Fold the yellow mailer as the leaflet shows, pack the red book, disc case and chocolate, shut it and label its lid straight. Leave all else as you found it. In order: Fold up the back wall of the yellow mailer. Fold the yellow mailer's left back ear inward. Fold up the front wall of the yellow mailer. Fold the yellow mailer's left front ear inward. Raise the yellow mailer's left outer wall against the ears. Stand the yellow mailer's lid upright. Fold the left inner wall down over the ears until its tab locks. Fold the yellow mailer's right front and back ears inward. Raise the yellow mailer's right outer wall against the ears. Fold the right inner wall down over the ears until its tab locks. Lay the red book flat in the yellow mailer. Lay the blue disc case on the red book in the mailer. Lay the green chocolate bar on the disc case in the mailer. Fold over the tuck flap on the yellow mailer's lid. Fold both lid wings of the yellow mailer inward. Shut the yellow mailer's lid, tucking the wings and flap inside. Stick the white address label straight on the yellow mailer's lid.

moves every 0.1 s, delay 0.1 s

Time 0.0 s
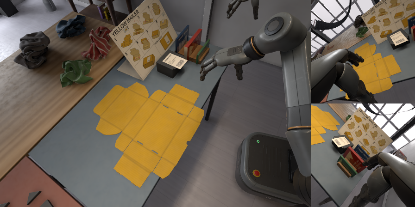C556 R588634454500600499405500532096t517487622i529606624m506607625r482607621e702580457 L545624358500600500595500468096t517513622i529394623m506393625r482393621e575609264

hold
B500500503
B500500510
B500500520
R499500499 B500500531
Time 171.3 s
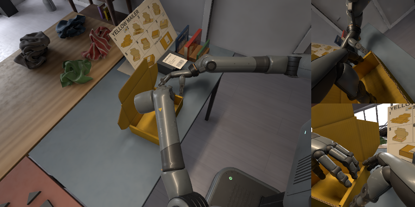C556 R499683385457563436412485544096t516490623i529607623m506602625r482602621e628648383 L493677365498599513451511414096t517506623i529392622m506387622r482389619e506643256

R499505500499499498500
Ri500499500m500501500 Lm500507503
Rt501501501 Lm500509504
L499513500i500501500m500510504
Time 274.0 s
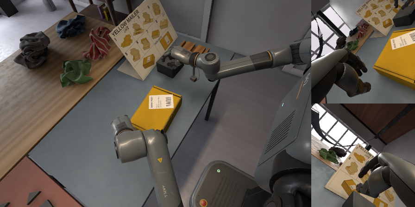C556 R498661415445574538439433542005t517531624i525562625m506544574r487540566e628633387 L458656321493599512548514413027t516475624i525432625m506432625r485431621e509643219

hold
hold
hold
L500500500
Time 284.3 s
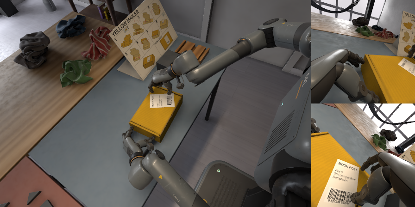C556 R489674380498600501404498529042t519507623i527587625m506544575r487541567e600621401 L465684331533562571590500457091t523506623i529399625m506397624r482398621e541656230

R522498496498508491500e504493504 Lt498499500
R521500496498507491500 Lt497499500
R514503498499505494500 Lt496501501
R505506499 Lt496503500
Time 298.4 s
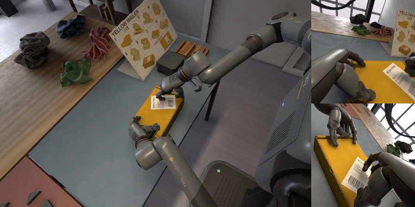C556 R499673369500600500400500502027t517516608i527576609m506544575r487540567e607617404 L471677342534566567591495458044t519495624i527412625m506456572r487460564e537656232

Lt498500500i500501500r500499498
Lm500501500r500499500
R500503501500500501500 Lt498501500i500500501m500500502r500500502
R500508501500500502500
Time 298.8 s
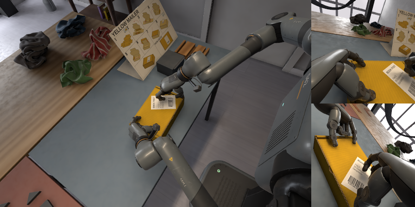C556 R499673369500600500400500502027t517516608i527576609m506544575r487540567e607617404 L471677342534566567591495458044t519495624i527412625m506457569r487459561e537656232

R501512501500500503500 L501506499i500499500m500500502r500501502
R501514501500500503500 L501505500t497502500m500500502r500500502
R500512501500500503500
R500508500
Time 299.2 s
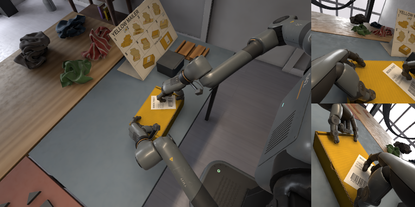C556 R499679369496600500400496502027t517516608i527576609m506544575r487540567e609620402 L471677342534566567591495458044t519494624i527412625m506457572r487460564e537656232

R500506500 Lt498502500m500500501r500500501
R499505500
R498504500
R497502500
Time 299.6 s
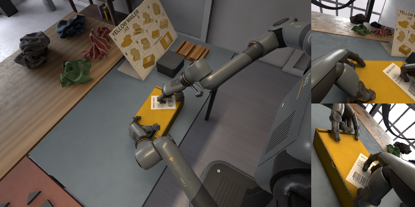C556 R499681369495600500400495502027t517516608i527576609m506544575r487540567e610621401 L471677342534566567591495458044t519495624i527412625m506457573r487459565e537656232

R495501501
R495501501t500501500
R495501501
R495501501
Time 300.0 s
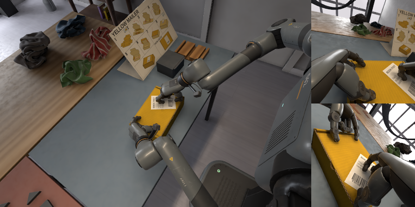C556 R497681369495600500400495502027t517516608i527576609m506544575r487540567e608622401 L471677342534566567591495458044t519495624i527412625m506457573r487459565e537656232

R495501500
R494501500
R495501500
Rt501500500
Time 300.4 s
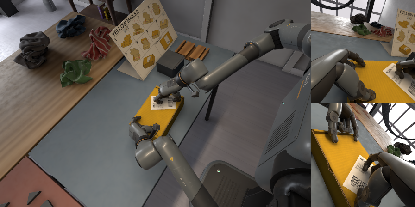C556 R495681369495600500400495502027t517517608i527576609m506544575r487540567e606622401 L471677342534566567591495458044t519495624i527412625m506457573r487459565e537656232

hold
hold
R504501501
R508500500500500501500
R509499500
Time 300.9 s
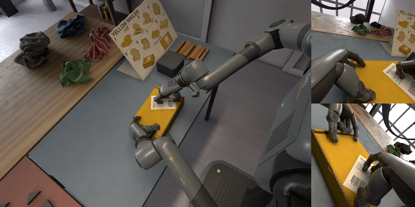C556 R496681369495600500400495502026t518517607i527576609m506544575r487540567e607622401 L471677342534566567591495458044t519495624i527412625m506456573r487459565e537656232

R509499500500500501500
R505501501t499499500
R501503500
R499504500
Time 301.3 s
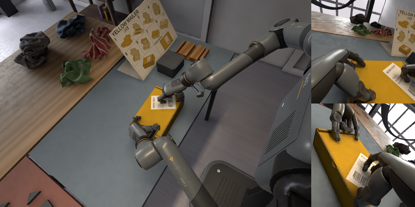C556 R499681369493600500400493502027t518517608i527576609m506544575r487540567e611622401 L471677342534566567591495458044t519495624i527412625m506456573r487459565e537656232

hold
R500504500
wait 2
R499498501500500498500t501500501
R499493501500500496500
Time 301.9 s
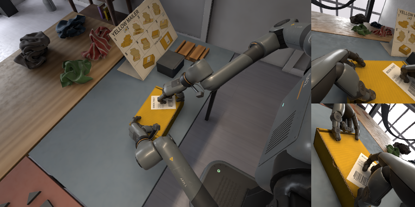C556 R500681369494600500400494502027t517517607i527576609m506544575r487540567e611622401 L472677342534566567591495458044t519495624i527411625m506457573r487459565e537656232

R499488501500500496500
R499488501499500496500
R499493500t500500499
R500498500500500499500
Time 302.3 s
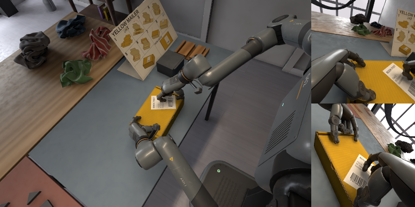C556 R499677369500600499400500502027t518516608i527576609m506544575r487540567e608619403 L471677342534566567591495458045t519495624i527412625m506457573r487459565e537656232

hold
R499500501
Ri500494502
hold
Ri499489496
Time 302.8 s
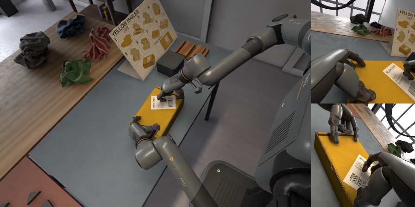C556 R500676369500600499400500502026t518517607i526574610m506544575r487540567e608619403 L471677342534566567591495458045t519495624i527412625m506456573r487459565e537656232

Ri499489495
Ri499490495
Ri499490494
Ri499491494
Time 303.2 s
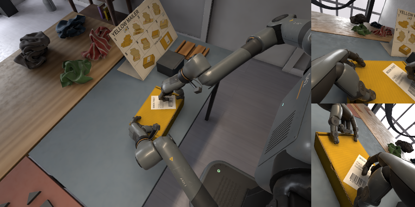C556 R500676369500600500400500502019t518517607i525561605m506544575r487540567e608619403 L471677342534566567591495458045t519495624i527412625m506457573r487459565e537656232

Ri500491493
Ri500492493
Ri500493493
Ri500493492
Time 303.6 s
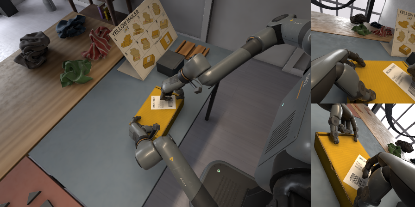C556 R500676369500600499400500502014t518517607i525550596m506544575r487540567e608619403 L471677342534566567591495458045t519495624i527412625m506457573r487459565e537656232

Ri500494492
Ri500494493
Ri500494495
R499505501500500496500i500494495
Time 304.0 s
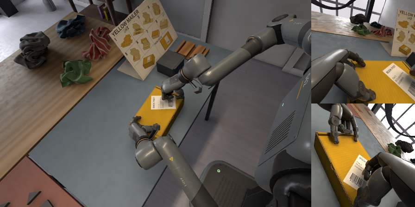C556 R500676369500600499400500502010t518517607i524542587m506544575r487540567e608619403 L471677342534566567591495458045t519495624i527412625m506457573r487459565e537656232

R499510501500500492500i500495495e486497503
R498511500500500491500i500495495
R499511500499500492500i500496495
R499508500499500495500i500497497
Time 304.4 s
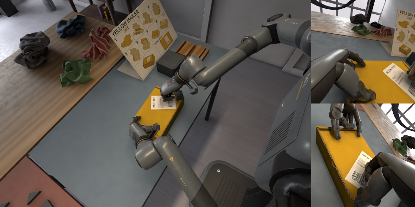C556 R500680369511599500401511502006t518517607i524535581m506544575r487540567e603618403 L471677342534566567591495458045t519495624i527412625m506457573r487459565e537657232

R500507500500500498500
R500506500
R500505501
R499505501
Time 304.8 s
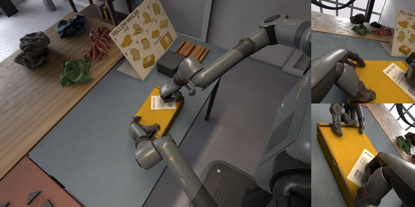C556 R500683369514599499401514502005t518517607i523533579m506544575r487540567e601619403 L472677342534566567591495458045t519495624i527411625m506457573r487459565e537656232

hold
hold
R498504501
R496504501
R494504501
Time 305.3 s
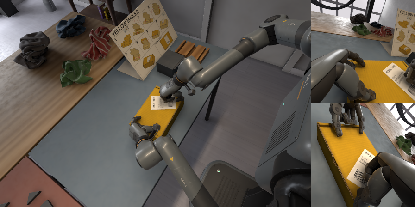C556 R500683369514599499401514502006t518516607i523533579m506544575r487540567e600619403 L472677342534566567591495458045t519495624i527411625m506457573r487459565e537656232

R494504501
R495504501
R494504501t500501500
R493504501
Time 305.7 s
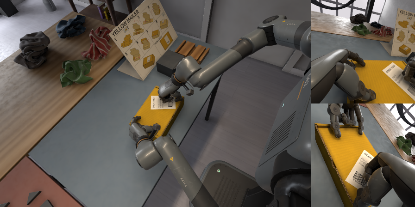C556 R498682369514599499401514502007t517515608i523533579m506544575r487540567e599619403 L472677342534566567591495458045t519495624i528410625m506457573r487459565e537656232

R493504501
hold
hold
R495504500
R494504500
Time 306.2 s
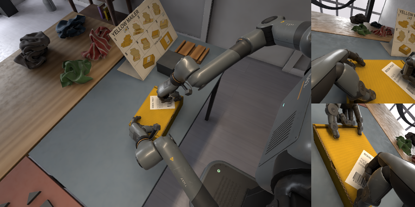C556 R497682370514599499401514502008t517514608i523533579m506544575r487540567e598619403 L472677342534566567591495458045t519495624i528410625m506457573r487459565e537656232

R493504500 L499506500
R494504500
hold
hold
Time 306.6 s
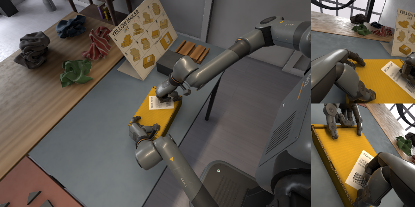C556 R496682370514599499401514502008t516514608i523533579m506544575r487540567e596619402 L472677342534566567591495458046t519495624i528410625m506457573r487459565e537656232

R496503500
R495502500
R495501500
R496500499
R496499499
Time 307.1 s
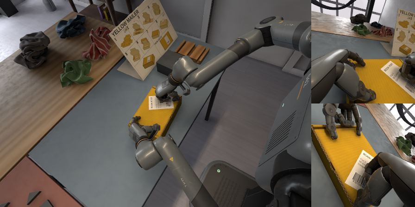C556 R495682370514599499401514502007t517515608i523533579m506544575r487540567e596619402 L471677342534566567591495458046t519496624i528410625m506457573r487459565e537656232

R498498501
R499498501
R500498501 L501506500
hold
